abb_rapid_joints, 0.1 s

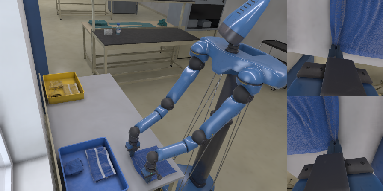R joints -14 35 39 0 -73 -78, 598 -91 836, 1 0 -100, 100 3 1, 5. L joints -8 29 50 0 -78 -81, 586 147 836, 1 -1 -100, -100 -3 -1, 5. Torso joints 797. Base. Camera 1112 850 2045, -43 -73 -54, -89 44 11
T_ROB_R: MoveAbsJ [-13.6,34.7,39.1,-0.1,-73.5,-77.9], vmax, fine, tool0;
T_ROB_R: g_MoveTo 4.6;
T_ROB_L: MoveAbsJ [-7.5,28.6,49.6,0.4,-77.8,-80.8], vmax, fine, tool0;
T_ROB_L: g_MoveTo 4.6;
Set_torso [796.5];
Set_base [0.0,0.0,0.0];

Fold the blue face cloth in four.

T_ROB_R: MoveAbsJ [-13.8,34.2,39.5,-0.2,-74.1,-77.7], vmax, fine, tool0;
T_ROB_R: g_MoveTo 1.2;
T_ROB_L: MoveAbsJ [-7.6,27.8,50.5,0.3,-78.3,-80.7], vmax, fine, tool0;
T_ROB_L: g_MoveTo 1.6;
Set_base [-0.1,0.1,0.0];
